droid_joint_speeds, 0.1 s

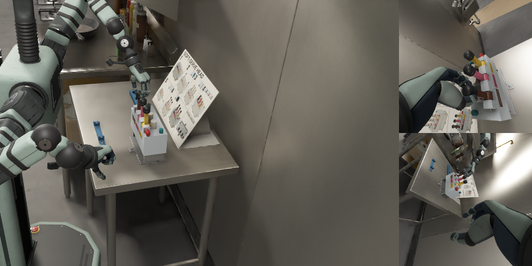R joints 129 104 90 112 83 -42 -139, 341 -383 1118, 34 16 -93, 30 91 27, 28, tips 13 11 104, 13 67 106, 5 37 62, -8 34 55. L joints 155 43 36 132 29 -8 -47, 419 133 1084, 0 0 -100, -73 68 1, 22, tips 13 -22 104, 20 -56 105, 5 -57 105, -9 -36 47. Torso joints 764. Base. Camera 450 -1409 1954, 12 82 -56, 99 -8 10

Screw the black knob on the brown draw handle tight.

[0.00, 0.00, 0.00, 0.01, 0.00, 0.00, 0.01, 0.64, 0.000, 0.000, 0.000, 0.000, 0.000, 0.000, 0.000, 0.000, 0.000, 0.000, 0.000, 0.000, -0.33, 0.02, -0.11, -0.66, -0.50, -1.37, -1.84, 0.92, -0.001, 0.009, 0.000, 0.000, 0.000, 0.000, 0.000, 0.000, 0.000, 0.000, 0.000, 0.000, 0.000, 0.000, 0.000, 0.00]
